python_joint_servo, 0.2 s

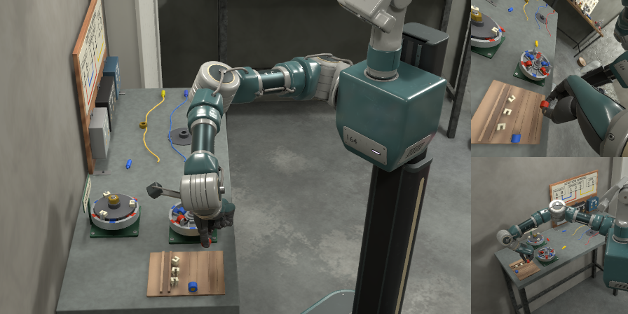R joints 103 9 -112 63 -62 112 14, 548 -46 91, 4 2 -100, -81 -58 -4, 2, tips 15 35 125, 16 59 125, 7 44 65, -9 41 57, -21 41 52. Torso joints 630. Base. Camera 1256 846 1063, -55 -62 -55, -75 66 1
arm.servo_j([1.794, 0.163, -1.954, 1.096, -1.075, 1.962, 0.249])
arm.gripper.move(0.002)
arm.move_thumb(0.015, 0.035, 0.125)
arm.move_index(0.016, 0.059, 0.125)
arm.move_middle(0.007, 0.044, 0.065)
arm.move_ring(-0.009, 0.041, 0.057)
arm.move_little(-0.021, 0.041, 0.052)
torso.move(0.630)
base.move(0.000, 0.000, 0.000)

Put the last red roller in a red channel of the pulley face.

arm.servo_j([1.905, 0.357, -2.008, 1.268, -0.885, 1.874, 0.545])
arm.gripper.move(0.000)
arm.move_thumb(0.017, 0.050, 0.120)
arm.move_index(0.018, 0.046, 0.121)
arm.move_middle(0.007, 0.044, 0.063)
arm.move_ring(-0.010, 0.042, 0.056)
arm.move_little(-0.021, 0.041, 0.051)
